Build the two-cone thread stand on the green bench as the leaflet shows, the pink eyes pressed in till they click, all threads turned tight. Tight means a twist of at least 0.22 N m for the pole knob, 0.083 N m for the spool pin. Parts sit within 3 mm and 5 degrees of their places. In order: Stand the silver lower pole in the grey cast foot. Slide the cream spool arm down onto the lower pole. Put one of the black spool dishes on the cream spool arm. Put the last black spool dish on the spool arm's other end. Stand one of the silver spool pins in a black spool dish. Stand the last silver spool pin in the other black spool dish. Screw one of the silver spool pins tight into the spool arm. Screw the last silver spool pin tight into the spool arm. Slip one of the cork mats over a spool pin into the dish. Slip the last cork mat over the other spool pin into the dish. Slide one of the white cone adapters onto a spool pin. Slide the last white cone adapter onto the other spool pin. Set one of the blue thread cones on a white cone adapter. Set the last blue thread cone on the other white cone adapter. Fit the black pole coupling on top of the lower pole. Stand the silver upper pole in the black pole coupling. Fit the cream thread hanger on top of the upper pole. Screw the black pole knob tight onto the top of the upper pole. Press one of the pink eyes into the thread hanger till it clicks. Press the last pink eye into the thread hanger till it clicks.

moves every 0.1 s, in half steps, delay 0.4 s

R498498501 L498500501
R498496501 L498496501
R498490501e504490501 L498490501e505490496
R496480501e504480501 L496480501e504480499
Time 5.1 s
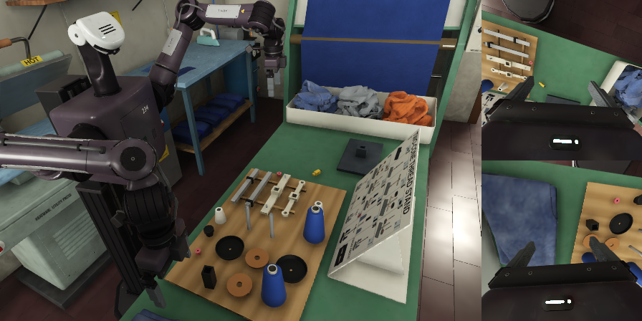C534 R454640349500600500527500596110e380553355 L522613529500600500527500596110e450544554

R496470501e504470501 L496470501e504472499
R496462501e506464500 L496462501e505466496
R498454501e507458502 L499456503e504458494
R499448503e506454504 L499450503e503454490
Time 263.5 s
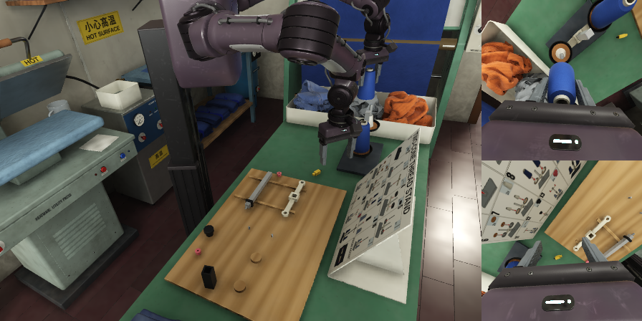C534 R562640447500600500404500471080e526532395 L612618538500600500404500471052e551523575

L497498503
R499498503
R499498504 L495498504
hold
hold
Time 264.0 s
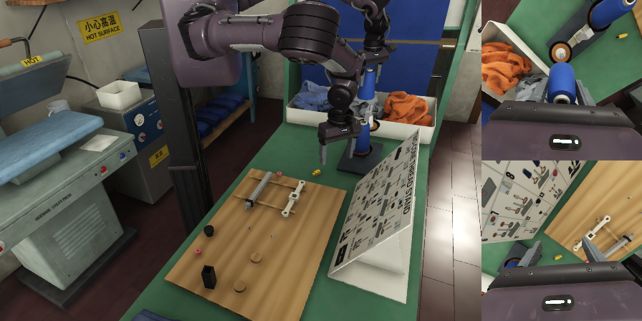C534 R562640448500600500404500471080e526532395 L612618538500600500404500472052e551523575

hold
L506496476497500499500
L513498453
L511508453497500499500
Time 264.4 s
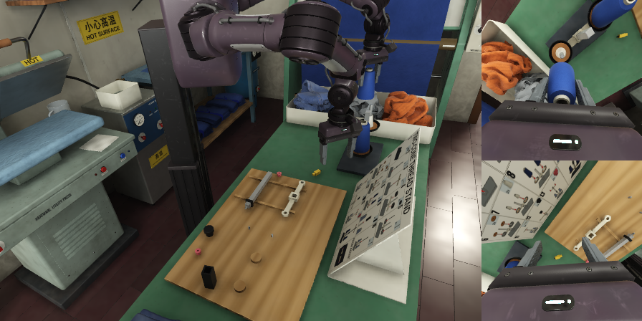C534 R562640448500600500404500471080e527532395 L612618539500600500404500471052e550523576

L507514468
L503514486
L498510501
L496508506
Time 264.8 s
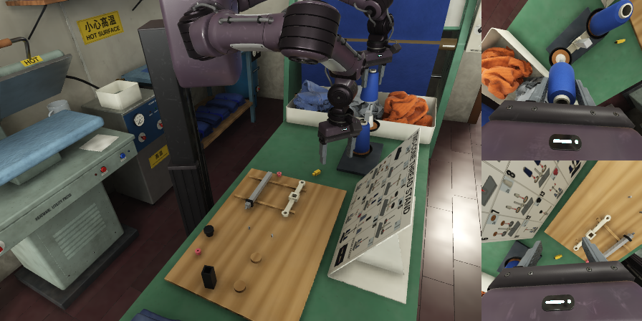C534 R562640448500600500404500471080e527532395 L614619532500600499404500472052e552524571

L496512506
L498532505498500501500
L498554507
L499564509
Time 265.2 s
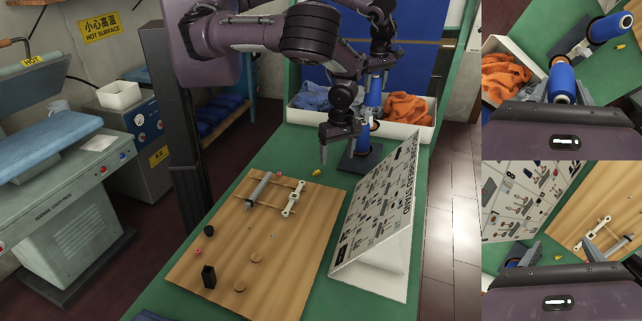C534 R562640448500600500404500471080e527532395 L615622529501600498404500471052e553527567

L499564509
L497562510
L497558510
L498542505
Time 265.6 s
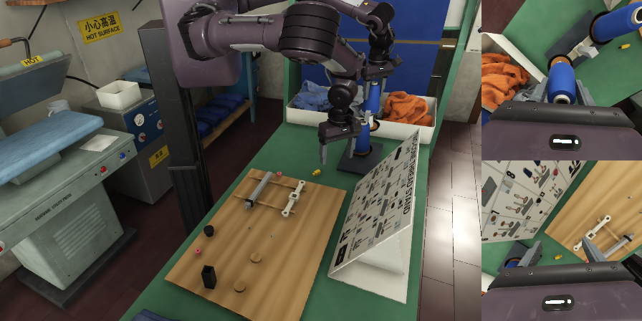C534 R562640448500600500404500471080e527532395 L615631530500600498404499471052e553531567

L497522503e501532485
L497506503
hold
hold
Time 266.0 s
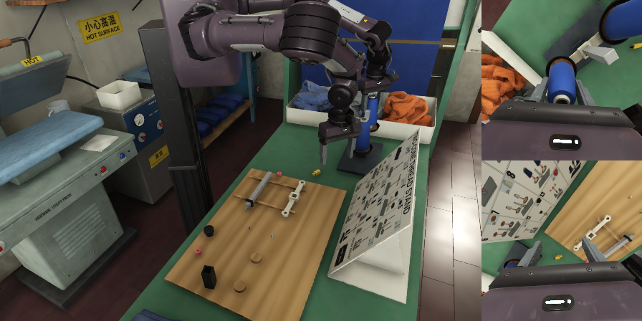C534 R562640448500600500404500471080e527532395 L616643532500600498404499471052e554540564

hold
hold
L496498501500500500528
hold
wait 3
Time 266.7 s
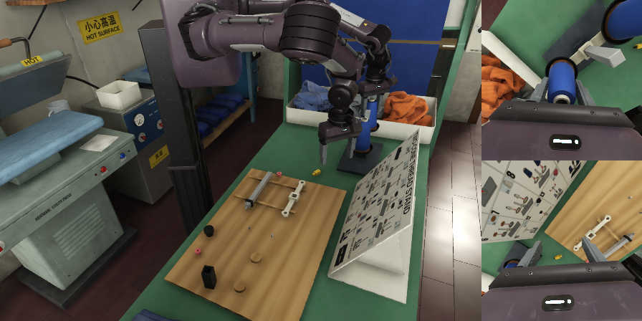C534 R562640448500600500404500471080e527532395 L616647532500600498404500471052e554544564

hold
hold
hold
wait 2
R494508489500480500464 L495492504
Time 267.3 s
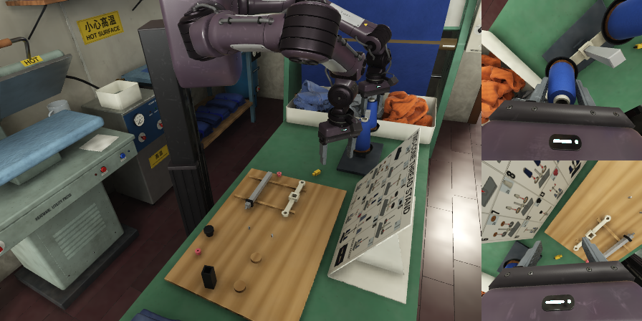C534 R562640448500600500404500471080e527532395 L616647532500600498404500472058e554544564

R490524472500444500500e485522482 L495482504
R485536459500418500500e478536476 L496460501
R483540453500410500500e476530475 L496436499
R483538453500408500500e477526477 L485422495504502501460
